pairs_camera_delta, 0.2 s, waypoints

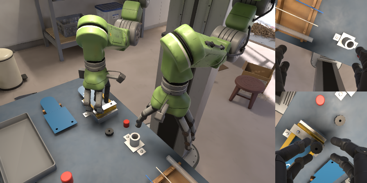R -133 43 689, -6 78 63, -16 61 -77, 36, tips 18 -26 147, 18 26 147, -18 26 146, -18 -26 146. L 76 109 567, -5 78 63, -88 -34 35, 126, tips 18 74 147, 18 -74 147, -18 -74 147, -18 74 147. Base. Camera 1377, 5 -78 -62

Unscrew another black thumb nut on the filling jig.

R: position x=-5 y=-6 z=+6 rotation rx=-1.3 ry=+19.9 rz=+15.9 thumb thumb_x=+0 thumb_y=+0 thumb_z=+0 index index_x=+0 index_y=+1 index_z=+0 middle middle_x=+0 middle_y=+0 middle_z=+0 ring ring_x=+0 ring_y=+0 ring_z=+0 | L: position x=+0 y=-1 z=+0 rotation rx=-0.1 ry=+0.3 rz=+0.1 | base forward=+0 left=+0 turn_left=+0.0
